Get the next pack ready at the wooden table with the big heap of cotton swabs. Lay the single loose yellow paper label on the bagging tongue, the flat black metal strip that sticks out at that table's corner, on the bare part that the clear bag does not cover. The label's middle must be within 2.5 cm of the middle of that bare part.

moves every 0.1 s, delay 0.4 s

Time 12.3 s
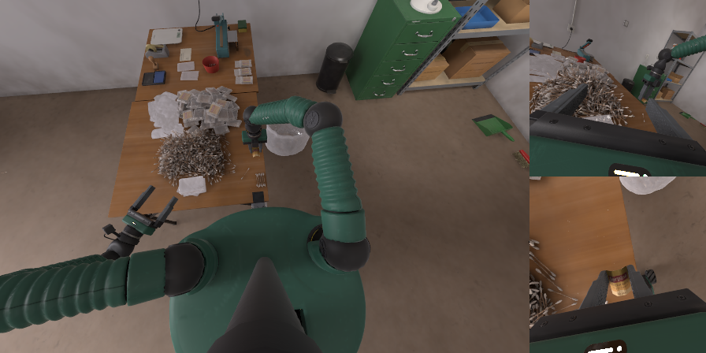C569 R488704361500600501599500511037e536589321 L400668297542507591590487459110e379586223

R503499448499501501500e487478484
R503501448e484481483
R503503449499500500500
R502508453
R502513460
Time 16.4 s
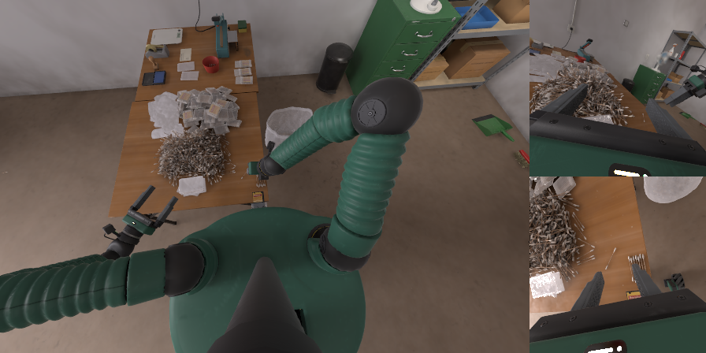C569 R488685327472591529596525514054e547556299 L400668297542507591590487459110e379586223

hold
hold
hold
hold
hold
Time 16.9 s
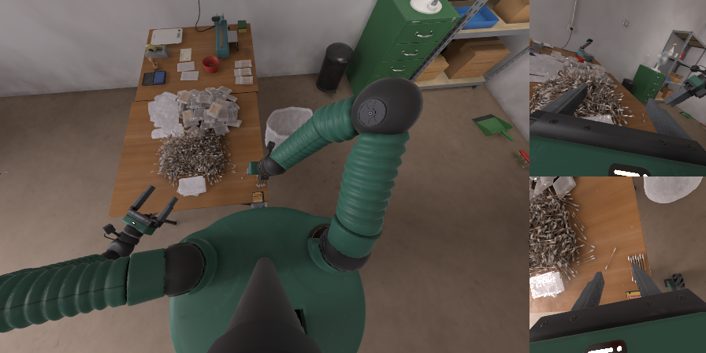C569 R488685327472591529596525514054e547556299 L400668297542507591590487459110e379586223

hold
hold
hold
hold
hold
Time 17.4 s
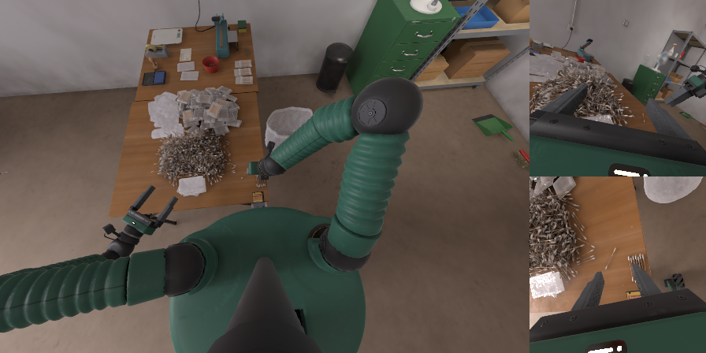C569 R488685327472591529596525514054e547556299 L400668297542507591590487459110e379586223

done
